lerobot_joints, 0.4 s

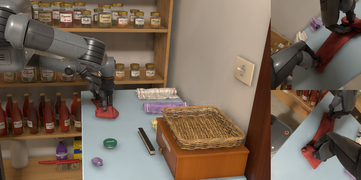R joints 75 7 -95 80 74 -64 2, 427 133 33, 1 -54 -84, 2 84 -54, 2, tips 17 40 123, 25 59 125, 6 59 125, -13 57 121. L joints -30 37 -12 123 15 -46 21, 400 314 20, 4 -2 -100, -100 8 -4, 0, tips 16 -44 123, 24 -50 125, 6 -47 125, -13 -47 121. Torso joints 689. Base. Camera 342 -1144 630, 17 92 -36, 99 -16 4
{"right_j1.pos": 74.6, "right_j2.pos": 7.0, "right_j3.pos": -95.5, "right_j4.pos": 79.8, "right_j5.pos": 73.9, "right_j6.pos": -63.5, "right_j7.pos": 2.4, "right_grip.pos": 2, "right_thumb_x.pos": 17.2, "right_thumb_y.pos": 39.9, "right_thumb_z.pos": 122.6, "right_index_x.pos": 24.5, "right_index_y.pos": 58.7, "right_index_z.pos": 124.9, "right_middle_x.pos": 5.6, "right_middle_y.pos": 58.8, "right_middle_z.pos": 124.6, "right_ring_x.pos": -13.4, "right_ring_y.pos": 56.5, "right_ring_z.pos": 120.5, "left_j1.pos": -30.0, "left_j2.pos": 37.2, "left_j3.pos": -11.9, "left_j4.pos": 123.4, "left_j5.pos": 14.6, "left_j6.pos": -45.8, "left_j7.pos": 20.8, "left_grip.pos": 0, "left_thumb_x.pos": 15.7, "left_thumb_y.pos": -44.2, "left_thumb_z.pos": 122.9, "left_index_x.pos": 23.7, "left_index_y.pos": -50.2, "left_index_z.pos": 124.9, "left_middle_x.pos": 5.6, "left_middle_y.pos": -47.3, "left_middle_z.pos": 124.7, "left_ring_x.pos": -12.6, "left_ring_y.pos": -47.4, "left_ring_z.pos": 120.5, "t1.pos": 689.0, "forward.pos": 0.0, "left.pos": 0.0, "turn_left.pos": 0.0}

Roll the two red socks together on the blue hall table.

{"right_j1.pos": 70.4, "right_j2.pos": 14.9, "right_j3.pos": -93.6, "right_j4.pos": 88.0, "right_j5.pos": 68.2, "right_j6.pos": -52.6, "right_j7.pos": 2.9, "right_grip.pos": 26, "right_thumb_x.pos": 16.8, "right_thumb_y.pos": 26.1, "right_thumb_z.pos": 123.7, "right_index_x.pos": 25.2, "right_index_y.pos": 65.6, "right_index_z.pos": 124.3, "right_middle_x.pos": 5.6, "right_middle_y.pos": 64.9, "right_middle_z.pos": 124.4, "right_ring_x.pos": -14.3, "right_ring_y.pos": 65.8, "right_ring_z.pos": 120.5, "left_j1.pos": -30.0, "left_j2.pos": 37.2, "left_j3.pos": -12.0, "left_j4.pos": 123.1, "left_j5.pos": 14.7, "left_j6.pos": -45.8, "left_j7.pos": 20.7, "left_grip.pos": 0, "left_thumb_x.pos": 21.2, "left_thumb_y.pos": -73.6, "left_thumb_z.pos": 107.7, "left_index_x.pos": 21.8, "left_index_y.pos": -31.5, "left_index_z.pos": 115.9, "left_middle_x.pos": 5.6, "left_middle_y.pos": -37.3, "left_middle_z.pos": 118.7, "left_ring_x.pos": -12.6, "left_ring_y.pos": -48.0, "left_ring_z.pos": 120.5, "t1.pos": 688.8, "forward.pos": 0.1, "left.pos": 0.0, "turn_left.pos": 0.0}
